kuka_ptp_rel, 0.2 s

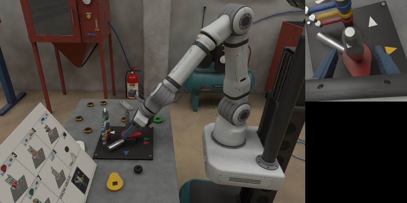R joints -32 7 130 -64 24 91, 507 188 887, 61 -4 -79, -6 -100 1, 65. Torso joints 345. Camera 314 931 1434, 11 -87 -48, -99 -13 1

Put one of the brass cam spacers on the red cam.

PTP_REL {A1 -0.02, A2 0.11, A3 -0.02, A4 -0.16, A5 -0.02, A6 0.19}
SET_torso({t1 14.3})
